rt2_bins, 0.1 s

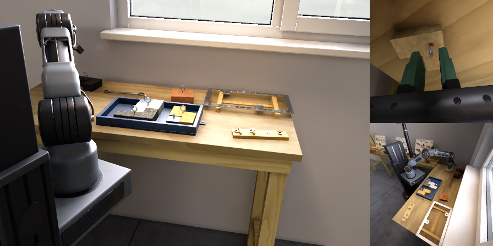R 477 433 84, 0 0 -100, -8 -100 0, 24. Base. Camera -496 -576 497, 83 39 -41, 44 -90 4

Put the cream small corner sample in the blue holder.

0 128 128 120 128 128 128 190 128 128 128
